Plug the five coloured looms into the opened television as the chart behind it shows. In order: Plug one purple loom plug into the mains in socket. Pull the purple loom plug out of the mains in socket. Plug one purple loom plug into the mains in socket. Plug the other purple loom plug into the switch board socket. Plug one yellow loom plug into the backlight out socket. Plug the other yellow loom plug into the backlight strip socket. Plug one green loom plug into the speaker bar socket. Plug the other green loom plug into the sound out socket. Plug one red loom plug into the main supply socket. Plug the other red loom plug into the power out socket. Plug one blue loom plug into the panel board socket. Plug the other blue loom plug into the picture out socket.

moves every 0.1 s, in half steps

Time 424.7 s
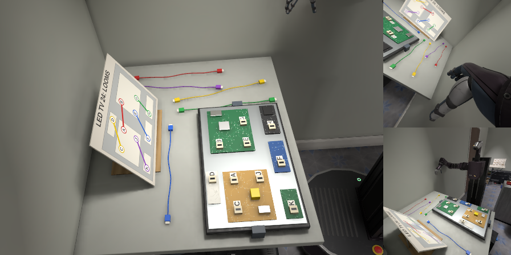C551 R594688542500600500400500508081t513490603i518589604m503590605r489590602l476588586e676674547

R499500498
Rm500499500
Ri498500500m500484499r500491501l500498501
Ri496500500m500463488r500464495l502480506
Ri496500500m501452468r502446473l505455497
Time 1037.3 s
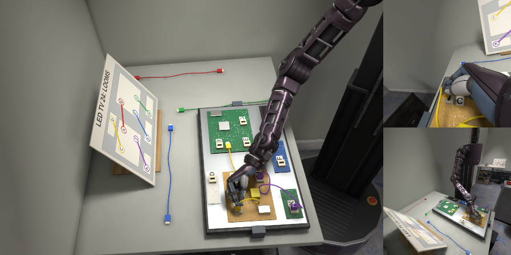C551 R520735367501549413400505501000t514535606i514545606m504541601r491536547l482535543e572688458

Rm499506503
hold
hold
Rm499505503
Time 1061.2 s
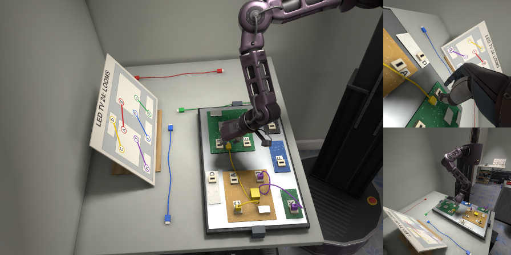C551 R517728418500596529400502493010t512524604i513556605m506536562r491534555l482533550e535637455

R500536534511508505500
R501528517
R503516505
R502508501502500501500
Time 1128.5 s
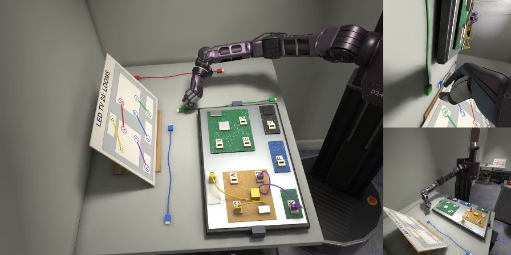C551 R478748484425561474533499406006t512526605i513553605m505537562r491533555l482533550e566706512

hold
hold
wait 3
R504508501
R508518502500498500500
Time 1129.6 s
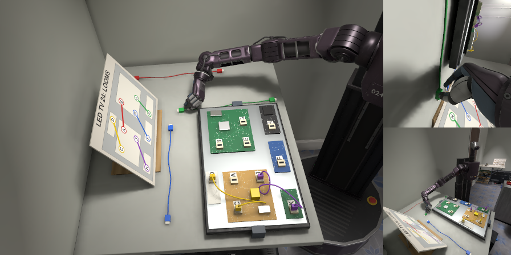C551 R479756485425561472535500406006t512526605i513553605m505537562r491533555l482533550e565709509

R493516496
R497508495
hold
R501502498
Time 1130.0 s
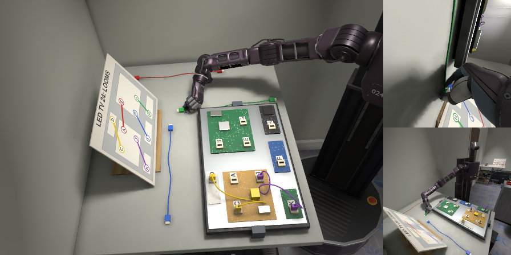C551 R478758485425560472535500406006t512526605i513552605m505537562r491533555l482533550e562709506

Rt501499500i500501500
hold
hold
Rt501505500i501496500
R502500499
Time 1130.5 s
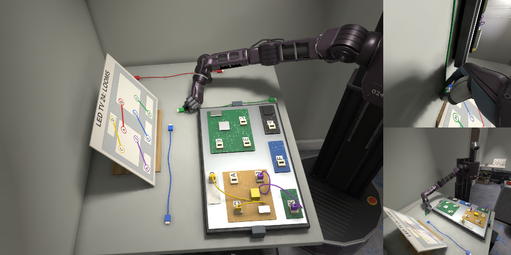C551 R478758485425560472535500406005t512527605i513552605m505537562r491533555l482533550e562709506

Rt500506500
Rt500505500i500494500
Rt500505500
Rt500505500i501493500
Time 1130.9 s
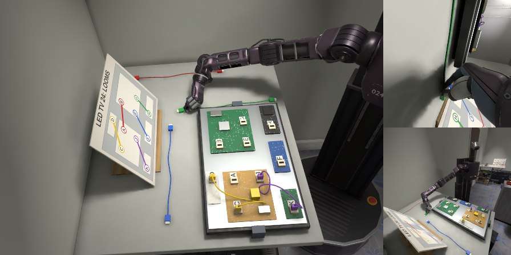C551 R478758485425560472535500406000t513533605i513549606m505537562r491533555l482533550e562709506

Rt500506500i501492499
Rt500501499i501491498
Rt500500499i501490497
Rt501510496i502488496m500500499
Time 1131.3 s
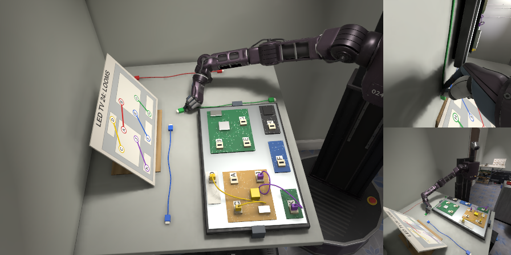C551 R478758485425560472535500406000t513532605i514545606m505537562r491533555l482533550e562709506

Rt501518494i503483493m500500497r500500498l501500498
Rt502523491i504479490
Rm500500497r500500497
Rm500500497l501500498
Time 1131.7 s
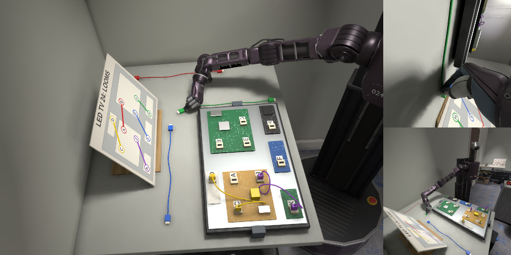C551 R478758485425560472535500406000t513535605i514545606m505537559r492533553l482533548e562709506

Rr500500498
Rm500500497r500500498l501500498
Rr500500498l500500498
R502498499m500500498r500500498
R504490501m500500498r500500498l500500498
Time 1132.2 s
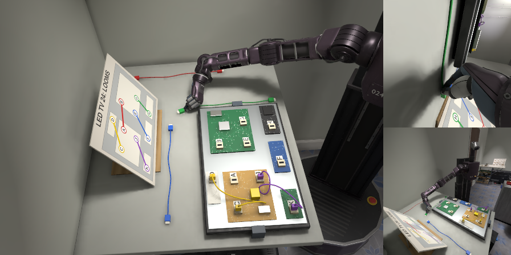C551 R478758485425561472535500406000t513536605i514545606m505537555r492533550l482533545e562709506

R505478504m500500498r500501498l500501498
R506466508t501516494i503483493m500500498
R507460511t500510497i502489496m500501498r500501499
R507462511m500501499r500501499l500501500
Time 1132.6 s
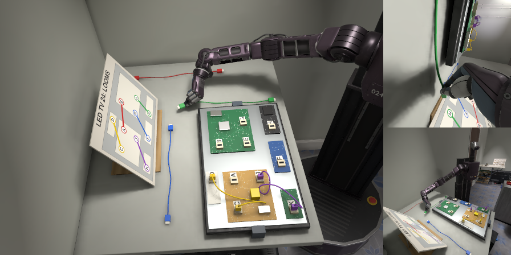C551 R479751487425561472535500406000t513536605i514546606m505537553r492534548l482534543e565707511

R506472508
R505482506r500501499
Rr500501499
hold
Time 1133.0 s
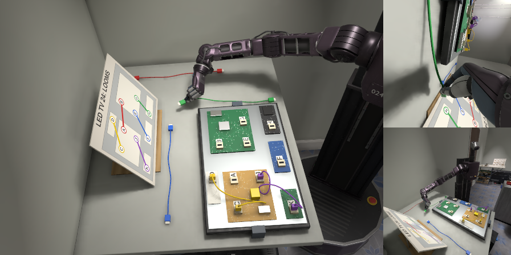C551 R479748489425561472535500406000t513536605i514546606m505538553r492535547l482535543e566705513

hold
Rm499499503
Rm500500504
hold
Rm500500504
Rm499500504
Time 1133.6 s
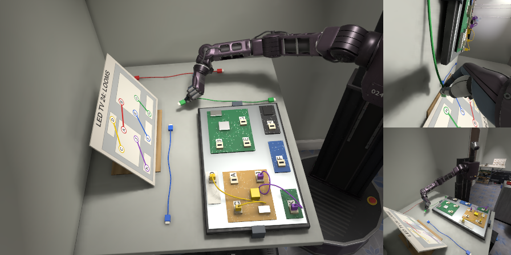C551 R479748489425561472535500406000t513536605i514546606m505538557r492535547l482535543e566705513

Rm499500504
Rm500501504
Rm500501504
Rm500501504
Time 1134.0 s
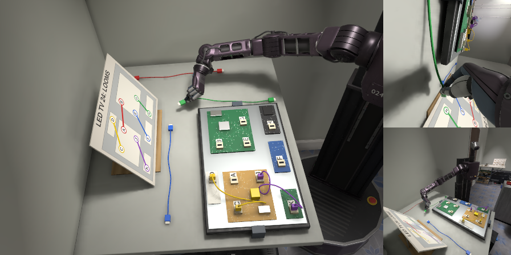C551 R479748489425561472535500406000t513536605i514546606m505538562r492535547l482535543e566705513

Rm500501504
Rm500501504
Rm500502504
Rm500502504
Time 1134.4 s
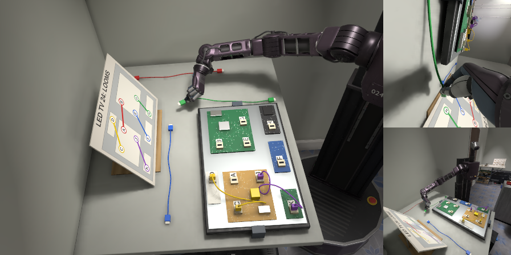C551 R479748489425561472535500406000t513536605i514546606m505539567r492535547l482535543e566705513

Rm500497500
Rm500501504
Rm500502504
Rm500502504
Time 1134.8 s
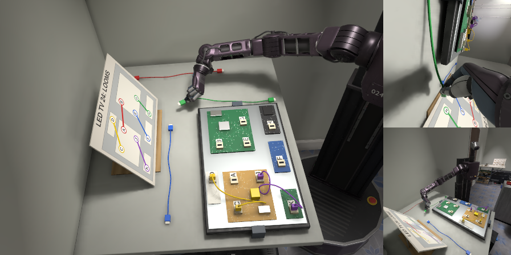C551 R479748489425561472535500406000t513536605i514546606m505540571r492535547l482535543e566705513

Rm500503504
Rm500503504
Rm500503504
Rm499503504
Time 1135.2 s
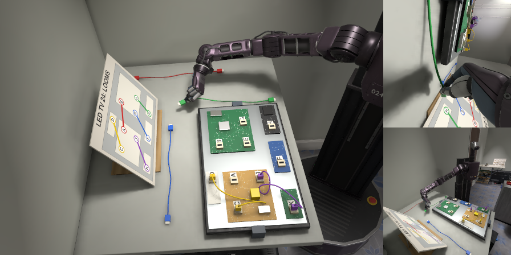C551 R479748489425561472535500406000t513536605i514546606m505543576r492535547l482535543e566705513

Rm499503504
Rm499503504
hold
Rm500501503
